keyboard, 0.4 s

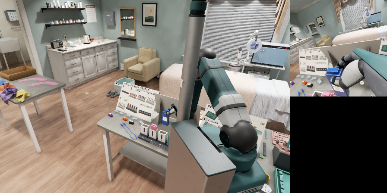R 163 649 1006, -68 55 48, 57 -1 82, 19, tips 15 29 124, 21 63 125, 3 63 125. Base. Camera 958, 1 46 89, 100 -1 0

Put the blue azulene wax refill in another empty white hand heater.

> a11 f6 s2 q1 x15
